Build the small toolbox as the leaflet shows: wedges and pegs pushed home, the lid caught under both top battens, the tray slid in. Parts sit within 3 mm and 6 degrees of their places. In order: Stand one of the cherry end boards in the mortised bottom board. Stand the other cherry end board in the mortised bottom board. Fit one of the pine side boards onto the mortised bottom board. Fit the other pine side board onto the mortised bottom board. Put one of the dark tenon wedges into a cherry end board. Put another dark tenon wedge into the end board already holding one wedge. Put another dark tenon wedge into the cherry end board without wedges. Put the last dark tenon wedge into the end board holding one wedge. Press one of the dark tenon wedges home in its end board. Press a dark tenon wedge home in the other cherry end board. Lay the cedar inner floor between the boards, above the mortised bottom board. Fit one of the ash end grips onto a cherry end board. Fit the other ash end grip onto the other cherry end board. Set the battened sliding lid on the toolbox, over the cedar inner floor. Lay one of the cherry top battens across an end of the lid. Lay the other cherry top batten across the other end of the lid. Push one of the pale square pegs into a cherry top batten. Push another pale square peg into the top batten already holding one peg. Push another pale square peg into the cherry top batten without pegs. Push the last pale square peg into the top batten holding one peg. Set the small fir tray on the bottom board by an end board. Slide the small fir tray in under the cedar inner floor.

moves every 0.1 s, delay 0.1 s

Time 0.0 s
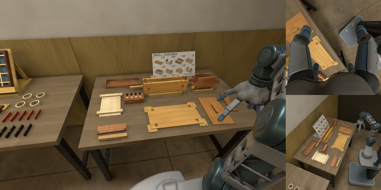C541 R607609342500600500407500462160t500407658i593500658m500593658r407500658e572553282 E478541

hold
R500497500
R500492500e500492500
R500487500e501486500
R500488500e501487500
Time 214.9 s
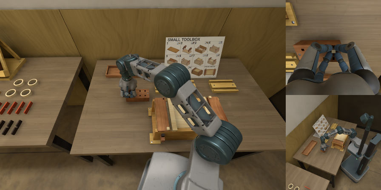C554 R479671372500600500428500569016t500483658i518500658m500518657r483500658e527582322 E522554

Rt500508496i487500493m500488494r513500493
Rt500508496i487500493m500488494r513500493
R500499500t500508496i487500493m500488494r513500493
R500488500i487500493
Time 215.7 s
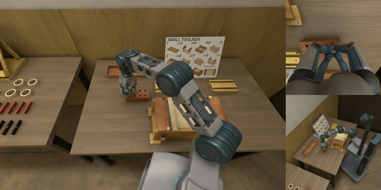C554 R480658371499600501428499569012t500485656i516500657m500517656r485500657e530576319 E522554

R530460486e528476482
R540468481
R546477478
R548482477
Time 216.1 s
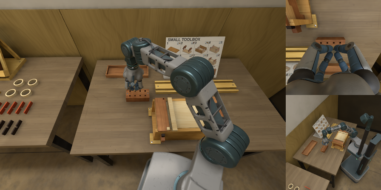C554 R494643365499600501428499569012t500485656i516500657m500517656r485500657e544565310 E522554

R548484477
R548484477
R549484477
R547486478
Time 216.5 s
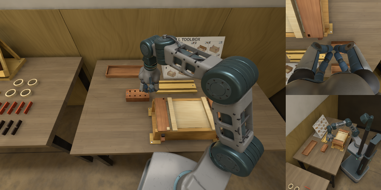C554 R518635354499600501428499569012t500485656i516500657m500517656r485500657e561557296 E522554

R542490480
R529501487
R515510493
R505510498499500499500
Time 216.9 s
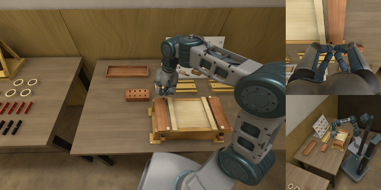C554 R530634348499600501428499569012t500485656i516500657m500517656r485500657e569553289 E522554

hold
hold
hold
R500501500500500501500
R500503500500501502500
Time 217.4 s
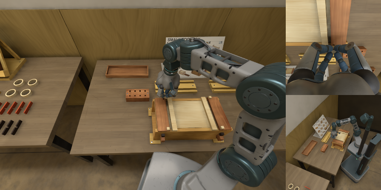C554 R531635348500600500428500569012t500485656i516500657m500517656r485500657e570553289 E522554

R500504500500501502500
R500505500
R500505500
R500505500
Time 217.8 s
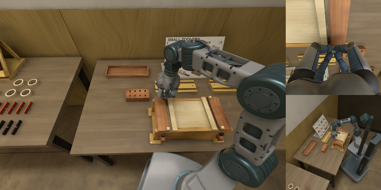C554 R531637348498600500429498570012t500485656i516500657m500517656r485500657e570554289 E522554

R500504500
R500504499
R500505500
R500505500
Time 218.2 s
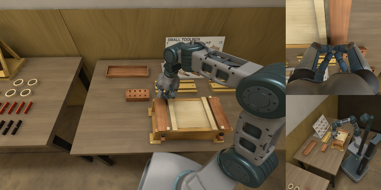C554 R531639348498600500429498570012t500485656i516500657m500517656r485500657e570554289 E522554

R500505501
R500505500
R500505500
R500505500
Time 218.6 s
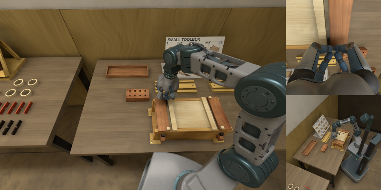C554 R531641348498600500429498570012t500485656i516500657m500517656r485500657e569554290 E522554

R500505500
R500505500
R500505500
R501505500
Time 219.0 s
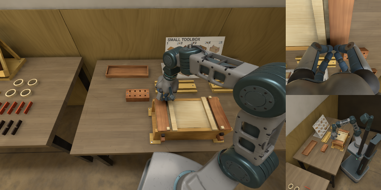C554 R531644348498600500429498570012t500485656i516500657m500517656r485500657e569555290 E522554

R501504500
hold
R500500500
hold
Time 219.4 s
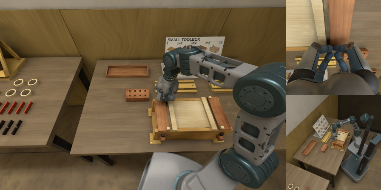C554 R531644348498600500429498570012t500485656i516500656m500517656r485500657e569555290 E522554

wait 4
Rt500503499i493500497m500494497r507500497
R500499500t500500499i499500500m500499500r501500500
Rt500498500i502500500m500502500r498500500
Rt500496500i504500500m500504500r496500500
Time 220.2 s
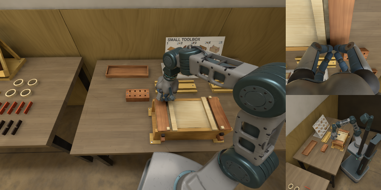C554 R531644348498600500429498570014t500484656i517500657m500517657r484500657e569555290 E522554

hold
hold
Rt500498500i502500500r497500500
Rt500498500
Rt500498501m500501501
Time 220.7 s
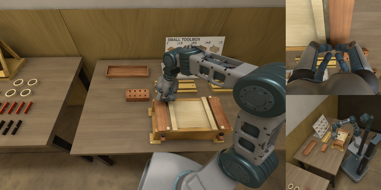C554 R531644348498600500429498570025t500478657i522500658m500522657r478500657e569555290 E522554

Rt500498501i501500501
Rm500501501
Rr499500500
R500498500i501500500
R500488501
R497479505501500500500t500495500i506500500m500505500r495500501
R489484519503500500500i505500500
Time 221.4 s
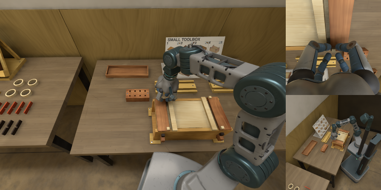C554 R531640348498600501429498570026t500478657i523500658m500522658r477500657e570554290 E522554

R480496533504500500500r496500500
R475507542504500499500
R474511544505500499500m500501500
R473512544506500500500
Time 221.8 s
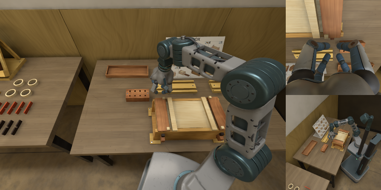C554 R522639362498600505429495570035t500473657i527500658m500527658r473500657e560559301 E522554

R473512545506501500500
R473512545506501500500
R473512545507500500500
R474512545507500499500
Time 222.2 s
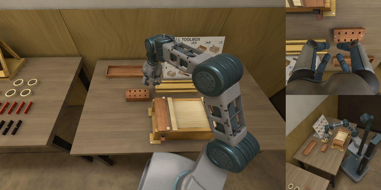C554 R511644382498599513429490570035t500473657i527500658m500527658r473500657e548567315 E522554

R474512545506500499500
R473513545506500500500
R473513545507501500500
R474513545507501500500
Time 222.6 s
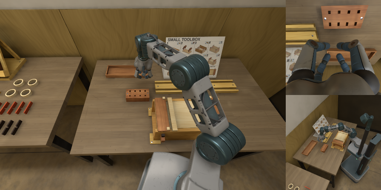C554 R499649401499598520429485569035t500473657i527500658m500527658r473500657e533578327 E522554

R474514544507500499500
R476520540506500499500
R479526534505500500500
R486532526504500500500
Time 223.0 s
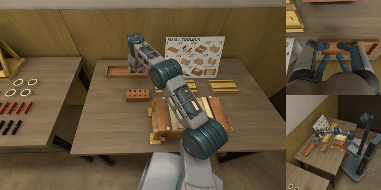C554 R488658420500596528429480568035t500473657i527500658m500527658r473500657e518593338 E522554

R492535517503500500500
R495530509
R498522504502500500500
R500512502e502507500
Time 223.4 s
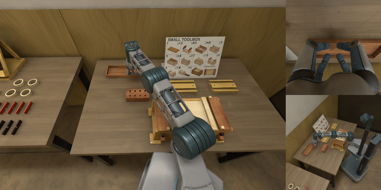C554 R485670425500595530429479567035t500473657i527500658m500527658r473500657e514602340 E522554

Re502505500
hold
hold
R500509500
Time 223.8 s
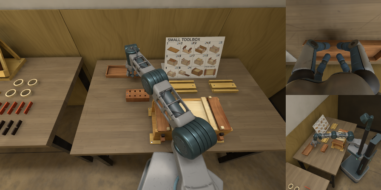C554 R485672425500595531429478567035t500473657i527500658m500527658r473500657e514604340 E522554

R500519500t500505500i494500500m500495500r504500500
R500522500
R500518500t500505500m500495500r504500500
R500510500t500505500i494500500m500495500r505500500
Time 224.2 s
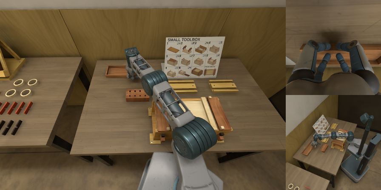C554 R485679425500595531429478567027t500477657i523500658m500524658r476500657e514608341 E522554

R500503500t500505500i494500500m500495500
Rt500505500i494500500m500495500r505500500
Rt500505500i494500500m500495500r505500500
Rt500505500i499500500m500499500r505500500
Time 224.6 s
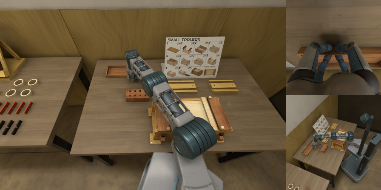C554 R485681425500595531429478567018t500482658i517500658m500519658r480500657e514608341 E522554

Rt500505497i491500495m500491495r507500496
Rt500514491i476500485m500476485r522500486
Rt500523485i464500474m500463474r535500475
Rt500523484i463500472m500462472r537500473
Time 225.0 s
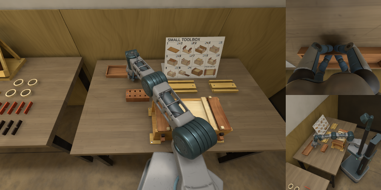C554 R485681425500595531429478567010t500487655i513500656m500516656r484500656e515608341 E522554

Rt500522486r535500474
Rt500521486
hold
hold
R500487500
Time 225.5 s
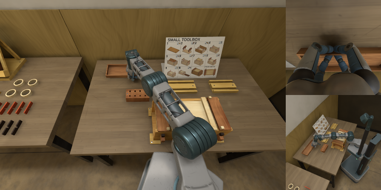C554 R485681425500595531429478567009t500487655i513500656m500515656r484500656e515608341 E522554

R501472500
R504458498
R508451496e508474495
R515448493
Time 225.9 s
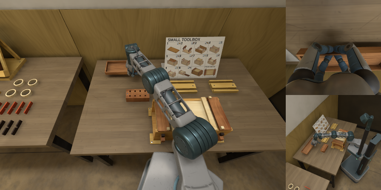C554 R487666424500595531429478567009t500487655i513500656m500515656r485500656e516599339 E522554

R522451489
R530457486499501500500
R537465482
R542474479
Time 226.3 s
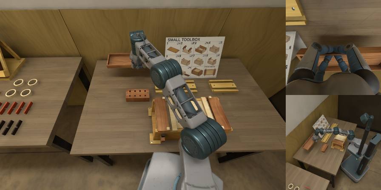C554 R499647419501595530429479568009t500487655i513500656m500515656r485500656e528584334 E522554

R547480477499500501500
R549487476
R549492477
R549494476498500500500e541483476
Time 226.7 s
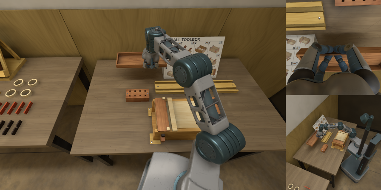C554 R521641408500595530430479568009t500487655i513500656m500515656r485500656e547572324 E522554

R549494476
R549494476499501501500t500520487i465501473r535501474
R548493476499501501500
R549494476
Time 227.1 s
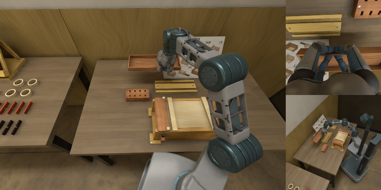C554 R540639398500596528430480569009t500487655i513500656m500515656r485500656e563564313 E522554

R549494476499500500500
R549494476
R549493476499501500500i465501473r535501474
R548494476498501500500t500520488i465501473r535501474
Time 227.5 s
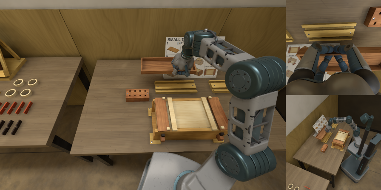C554 R564636387501596527431481569009t500487655i513500656m500515656r485500656e576558301 E522554

R548494476i465501473r535501474
R549494476499500501500i465501473r535501474
R549494476i465501473r535501474e525496475
R549494477499501500500i465501473r535501474e523498476
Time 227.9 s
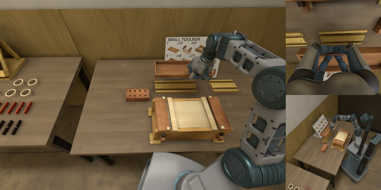C554 R582634378500597526431482570009t500487655i513500656m500515656r485500656e586555290 E522554

R549493476i465502473m500464472r535502473
R548493476499500500500i465502473r535502473
R549494476499500501500i465502473r535502473
R549494477i465502473r535502473
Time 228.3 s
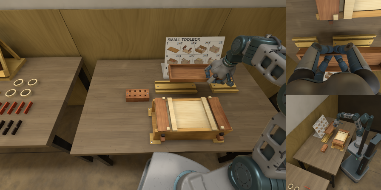C554 R606631366500597524431483571009t500487655i513500656m500515656r485500656e595554281 E522554

R549495476499501500500i465502473r535502473
R548494476t500519488i465502473r535502473
R548494477i465502473r535502473
R549494476i465502473r535502473
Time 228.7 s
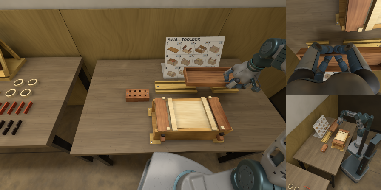C554 R627629356501597523432484571009t500487655i513500656m500515656r485500656e602554275 E522554

R549494476499501501500i465502473r535502473
R548493476i465502473r535502473
R548494477i465502473r535502473
R549495476499500500500i465502473r535502473
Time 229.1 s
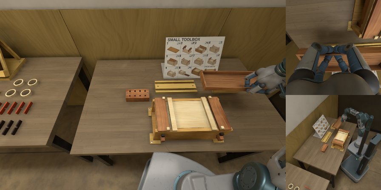C554 R648627346500598522432484572009t500487655i513500656m500515656r485500656e609555271 E522554

R548495475i465502473r535502473e524510493
R547498476i465502473r535502473
R546500474500501500500i465502473r535502473
R543505474i465502473r535502473
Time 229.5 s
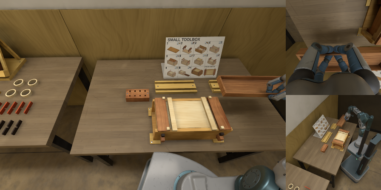C554 R668626335501598521433485572009t500487655i513500656m500515656r485500656e620559269 E522554

R538510473499501500500i465502473r535502473
R532518471i465502473r535502473
R525525471i465502473r535502473
R515531474i465502473r535502473
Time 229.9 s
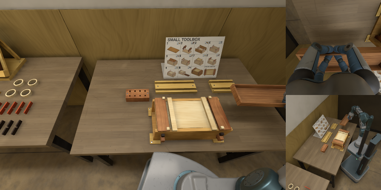C554 R680634324500598520433486573009t500487655i513500656m500515656r485500656e627563264 E522554

R504535477i465502473r535502473
R495537481499500500500i465502473m500463472r535502473
R489536484t500519489i465502473r535502473
R485535488i465502473r535502473
